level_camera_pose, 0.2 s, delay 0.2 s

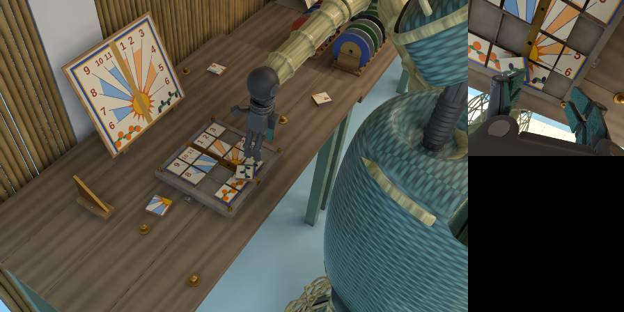R 77 1002 954, 0 100 0, 43 0 90, 82. Base. Camera 1095, 0 74 67, 100 0 0
R519750489500600500543500590082 B500500500

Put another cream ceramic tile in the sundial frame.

R513747479500600500525500597082
